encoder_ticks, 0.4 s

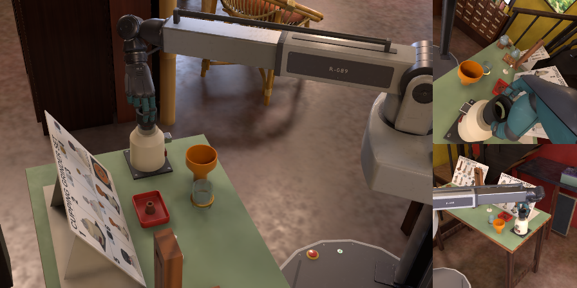R joints -2 88 285 32 -106 -118, 740 108 195, 0 0 -100, -55 83 0, 52, tips 16 13 122, 24 80 123, 6 80 123, -8 29 64, -17 32 56. Torso joints 708. Camera 229 1256 1132, 19 -74 -64, -95 -30 6
2029,3044,285,2414,838,708,52,16,13,122,24,80,123,6,80,123,-8,29,64,-17,32,56,708

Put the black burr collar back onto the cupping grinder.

2029,3035,286,2413,846,702,37,16,34,118,23,65,121,6,69,121,-8,29,63,-16,31,57,708
